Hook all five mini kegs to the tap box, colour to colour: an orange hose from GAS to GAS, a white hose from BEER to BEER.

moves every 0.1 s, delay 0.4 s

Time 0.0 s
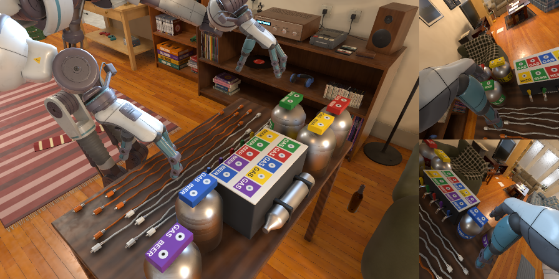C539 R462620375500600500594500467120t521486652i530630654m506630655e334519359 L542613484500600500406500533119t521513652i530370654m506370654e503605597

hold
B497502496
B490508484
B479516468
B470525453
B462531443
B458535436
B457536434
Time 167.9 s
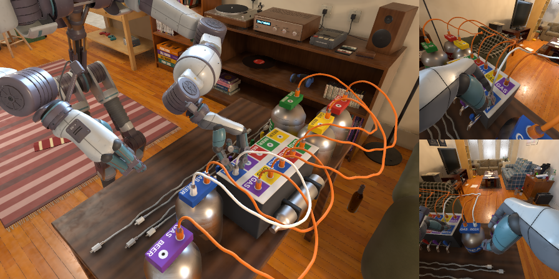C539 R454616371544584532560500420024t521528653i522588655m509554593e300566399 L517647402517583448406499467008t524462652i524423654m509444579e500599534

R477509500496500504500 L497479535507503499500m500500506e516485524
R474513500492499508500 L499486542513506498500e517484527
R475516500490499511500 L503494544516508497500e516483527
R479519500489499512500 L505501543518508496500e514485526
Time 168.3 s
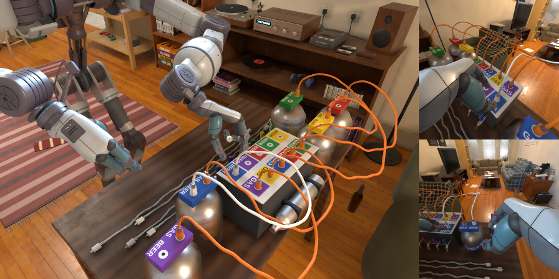C539 R450616372544584532560500420024t521528653i522588655m509554593e296566400 L515639410517584448406499467024t522473653i522411654m509446588e505596541

R483519500488499513500 L506505540518508496500e511485522
R484520499487499513500 L506507537518508497500e510486520
R486519500487499513500 L506509534518509497500e508487517
R487519500488499513500 L506509532519509497500e507488515
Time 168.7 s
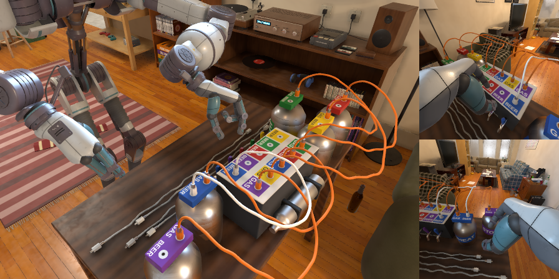C539 R439622371533592523560498420024t521528653i522588655m509554593e291566402 L515635427517591461403508476024t521473653i522411654m509446592e511589552

R490518500488499513500 L507509531518508496500e506488513
R490520500487499514500 L506511530518508497500e505489512
R491521500487499513500 L507512529518508497500e504490511
R491520500487499513500 L507511528518508496500e504490510
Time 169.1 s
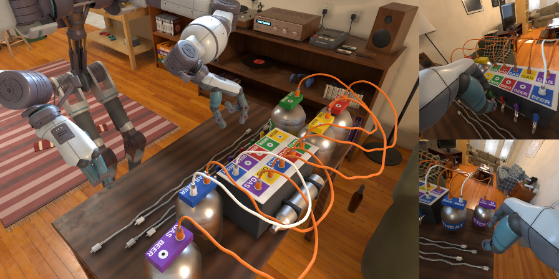C539 R432630371516599506562495422024t521528653i522588655m509554593e292566402 L518638443519597483402518492024t521473653i522411654m509446592e515584560

R492521500488499513500 L506512528517508496500e504491510
R493520500488499513500 L506513528517508496500e503492510
R493521500487499513500 L507514527517508497500e503492509
R493522500487499513500 L507515527518508497500
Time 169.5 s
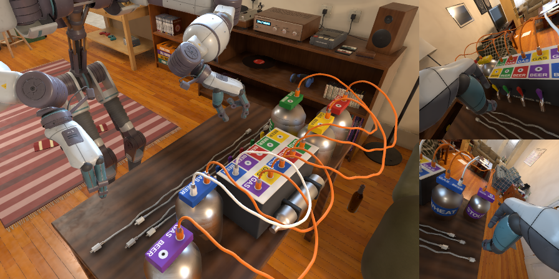C539 R427638369497599488564493424024t521528653i522588655m509554593e296567400 L521642457524597505403524508024t521473653i522411654m509446592e517580565

R493524500487499513500 L508516528518508497500
R494522499487499513500 L508516527517508496500
R494524500488499513500 L509518528517508496500e502494508
R494526500488499513500 L509519529517508496500e502494507
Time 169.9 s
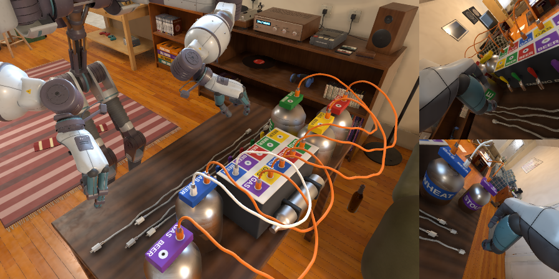C539 R423646369480594471567492426024t521528653i522588655m509554593e304570398 L524647469532592524407525526024t521473653i522411654m509446592e519577569

R495527499487499513500e527510497 L510520529517508496500e502496509
R495528499487499513500e528511498 L509524529517508497500e501500507
R496528499488499512500e528513499 L510526529517508497500e501501507
R496530500489499511500e528516500 L511528529516508497500e501503506
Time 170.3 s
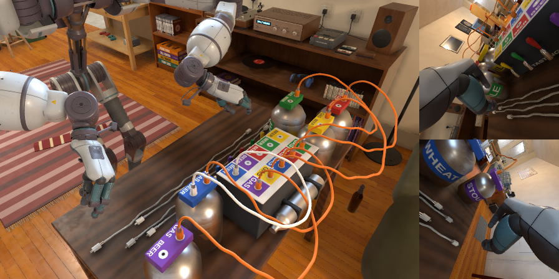C539 R419655368464582456570492429024t521528653i522588655m509554593e313574396 L528654482541581542412522543024t521473653i522411654m509446592e520574572

R497529500490499510500e526517501 L510529527515507497500e500506504
R498527500492499508500e523516502 L510529523512506497500e499507502
R499524499495500505500e517513502 L508529517509504498500e499510500
R499522500e511511502 L505527512505503499500e499512500
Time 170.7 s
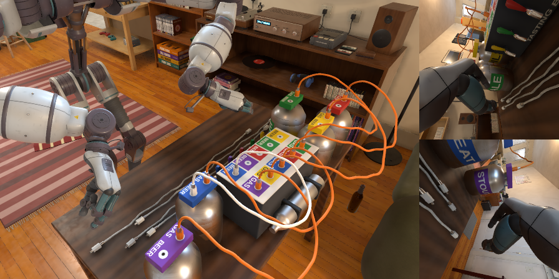C539 R417666367452566442572492431024t521528653i522588655m509554593e324579396 L533663494551567554420515558024t521473653i522411654m509446592e520575575

R499516499 L503522507e499510499
R499511500 L502516504e499507500
R499506500 L500510502500500500500e499506499
hold
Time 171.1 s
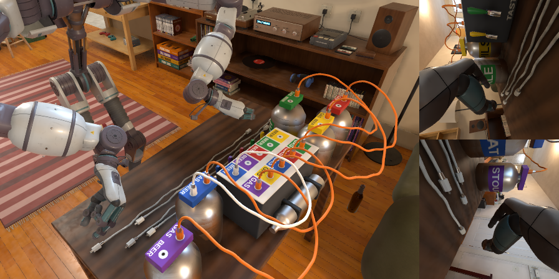C539 R415676366446554436573493432024t521528653i522588655m509554593e331585396 L537674503558555560425508565024t521473653i522411654m509446592e520579575

hold
hold
R501515500t500505500i500495500 L501516500501500501500t500496500i500502500
R502529500t501506500i501494500 L502531499t500495500i501506500
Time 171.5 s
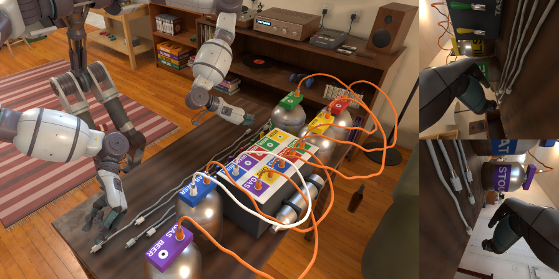C539 R415680366446554436573493432024t521528653i522588655m509554593e332587396 L538680505559555560425508566024t521473653i522411654m509446592e519581575

R501533501i501494500 L501535499501501501500t500495500i501509500e495519491
R502523500t500505500i501494500 L501524499t500496500i501504500
R500513500t500504500i500496500 L500513500t499496500i500504500
R499508501t499500500 L499508501t500496500i500503500
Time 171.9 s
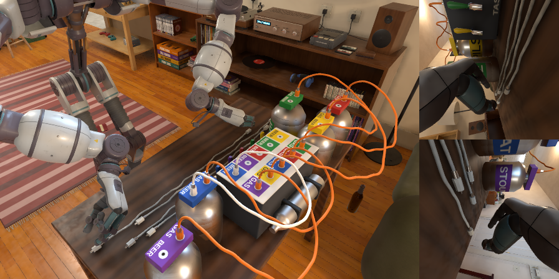C539 R415686367446555436573493432018t521531653i523584655m509554593e334590397 L538686505558555561425506566020t522470653i522413654m509446592e518585573

Rt500506498i501492498m500500498 L500502500t500500499i499500500
R500502500t500501500i500500499m500501500 L499502501t501490498i501509498m500500499
R500502500i500502500m500500501e503497499 L499501501t500499500i500500501m500500501
R500502500t500499501m500500501e503498500 L499502501t501495499i501505499m499500500
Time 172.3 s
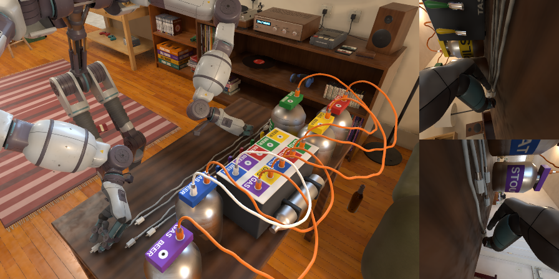C539 R416693366446554436573493432011t522536653i523579655m509554593e336594398 L538693505558554560426506567012t521465653i523420655m509446592e517589572

R500503500 L499504501t501486496i502515495m500500497
R500506500 L499506500t500502501i500499500m500500501
R499508500500500501500 L499508500t499506502i499493502m500500501
R500507500 L500509500t500508502i499492502m500500502
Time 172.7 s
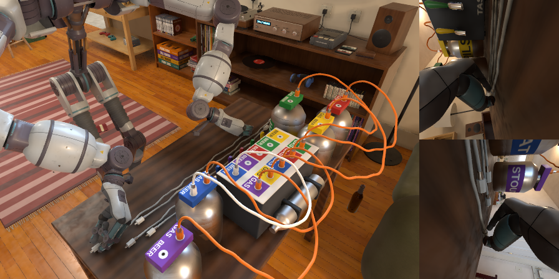C539 R416694366446555436573493432010t521537653i524579655m509554593e337593398 L538694505558555560426506567006t522461652i524422655m508446593e517590572

L501505500i499496501
Lt502504501
R500503499t503499500 Lt503504501
hold
